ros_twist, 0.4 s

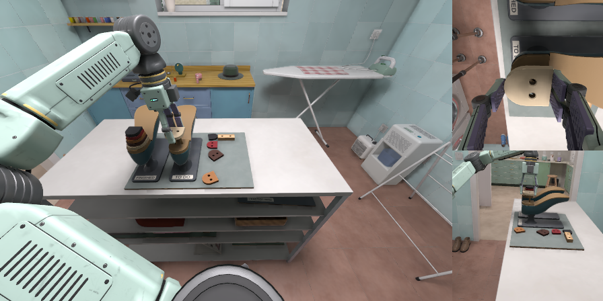R 654 176 1056, -2 -10 -99, 100 4 -2, 60. Camera 240 2 1343, 75 2 -66, 2 -100 0

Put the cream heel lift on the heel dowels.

twist: {linear: {x: 0.008, y: -0.003, z: 0.000}, angular: {x: 0.00, y: -0.01, z: -0.04}}
gripper: {position: 0.051}
